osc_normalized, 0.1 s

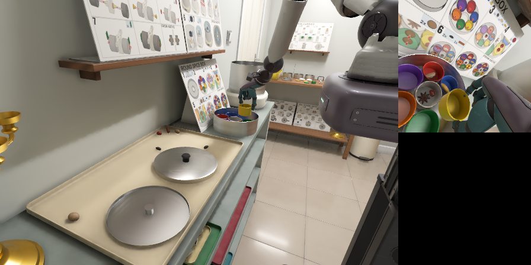R 421 -409 102, -6 -12 -99, 88 -48 0, 34, tips 15 13 124, 15 79 125, 7 44 65, -10 40 58, -21 41 53. Base. Camera 199 620 400, 38 -84 -40, -90 -43 4

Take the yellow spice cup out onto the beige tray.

[0.058, 0.129, 0.019, 0.000, 0.000, 0.000, 0.61, 0.000, 0.000, 0.000, 0.000, 0.000, 0.000, 0.000, 0.000, 0.000, 0.000, 0.000, 0.000, 0.000, 0.000, 0.000, 0.000, 0.000, 0.000]
